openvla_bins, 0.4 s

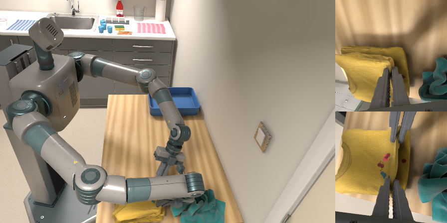R -30 388 1030, -46 53 71, 89 28 37, 7. L -46 321 1117, -39 88 26, 89 28 37, 6. Base. Camera 1798, 8 -79 -61

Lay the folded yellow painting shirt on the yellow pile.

130 128 128 128 128 128 94 131 127 128 128 128 128 30 128 128 128
